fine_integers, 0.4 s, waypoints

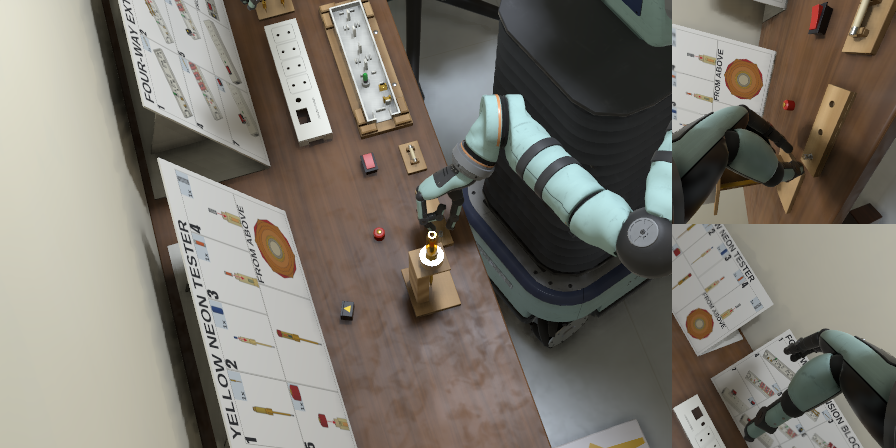R 518 -181 1167, 0 0 -100, 100 0 0, 81, tips 13 -10 103, 18 89 104, 3 90 105. L 462 114 841, 20 40 -89, -89 45 0, 7, tips 13 -26 105, 13 -53 105, 5 -37 62. Base. Camera 922 689 2380, -19 -39 -90, -82 56 -7
51808,-18071,116721,-22212,-22194,12,8060,1260,-1032,10330,1784,8896,10429,338,8961,10529,46194,11372,84084,-14327,23155,3419,661,1287,-2558,10453,1323,-5254,10505,541,-3704,6197,0,0,0

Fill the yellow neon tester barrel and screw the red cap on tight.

51815,-18080,116707,-22215,-22196,17,8060,1258,-1031,10331,1785,8896,10429,337,8961,10529,46147,11422,82286,-14327,23163,3430,633,1298,-2540,10456,1298,-5218,10508,539,-3699,6200,-3,-17,4
